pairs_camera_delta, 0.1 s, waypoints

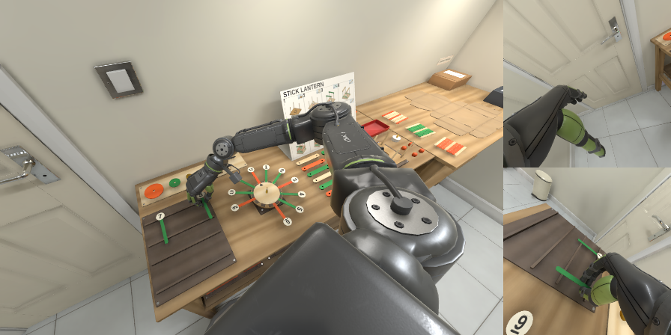R -169 119 651, -5 69 72, -86 34 -38, 5, tips 15 36 124, 23 56 125, 6 56 125, -10 41 57, -22 41 52. L -571 305 78, 0 67 74, 66 56 -51, 96, tips 15 12 123, 21 -106 124, 4 -106 125, -13 -107 122, -28 -104 102. Base. Head -41 48. Camera 607, 0 -67 -74

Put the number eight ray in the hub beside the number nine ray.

R: position x=+62 y=+11 z=-24 rotation rx=+0.6 ry=-32.0 rz=-35.1 grip=-5 thumb thumb_x=+2 thumb_y=+23 thumb_z=-9 index index_x=-2 index_y=-11 index_z=-4 middle middle_x=-1 middle_y=-9 middle_z=-5 ring ring_x=+0 ring_y=+0 ring_z=+0 little little_x=+0 little_y=+0 little_z=+0 | L: position x=+0 y=+0 z=+0 rotation rx=+0.0 ry=-0.1 rz=+0.1 | base forward=+0 left=+0 turn_left=+0.0 | head pan=+0.4 tilt=+0.0
